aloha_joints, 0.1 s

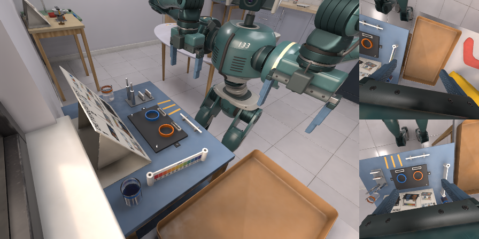R joints 122 8 -92 79 -59 98 -107, 417 23 318, 0 0 -100, 0 100 0, 110. L joints -18 130 33 89 128 -98 20, 414 373 346, 0 0 -100, 0 100 0, 110. Torso joints 382. Base. Camera 826 443 599, -52 -53 -67, -76 65 7
[-0.318, 2.262, 0.583, 1.562, 2.228, -1.719, 0.357, 1.00, 2.136, 0.145, -1.606, 1.383, -1.026, 1.717, -1.872, 1.00, 0.382, 0.000, 0.000, 0.000]

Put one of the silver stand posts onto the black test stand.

[-0.313, 2.258, 0.582, 1.565, 2.227, -1.720, 0.357, 1.00, 2.138, 0.144, -1.605, 1.386, -1.026, 1.716, -1.869, 1.00, 0.382, 0.018, -0.008, 0.025]
